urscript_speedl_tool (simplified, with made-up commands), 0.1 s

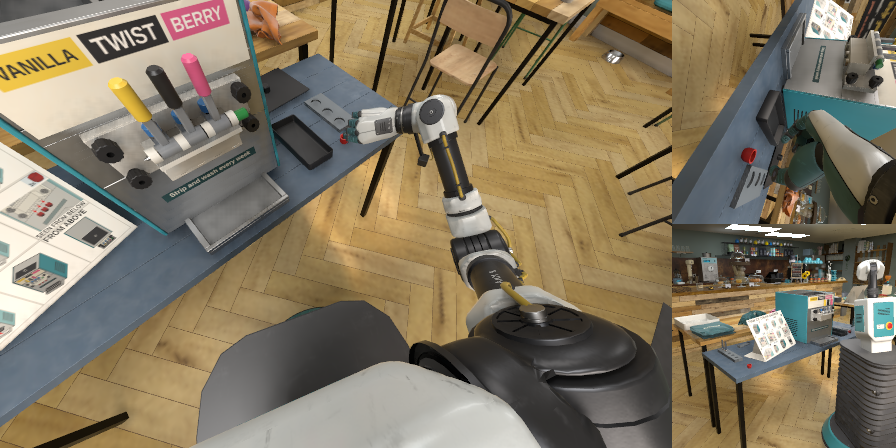R 84 441 518, -38 58 72, -88 0 -47, 25, tips 15 19 124, 15 74 126, 7 43 74, -10 41 66, -21 39 59. Base. Head -20 52. Camera 1245, 6 89 45, 100 -7 0

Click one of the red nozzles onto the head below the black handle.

speedl(in_tool([0.053, -0.002, 0.063, 0.00, -0.47, 0.00]), a=5)
rq_move(189)
set_thumb([0.000, 0.000, 0.000])
set_index([0.000, 0.000, 0.000])
set_middle([0.000, 0.000, 0.000])
set_ring([0.000, 0.000, 0.000])
set_little([0.000, 0.000, 0.000])
set_base([0.000, 0.000, 0.00])
set_head([0.00, 0.00])
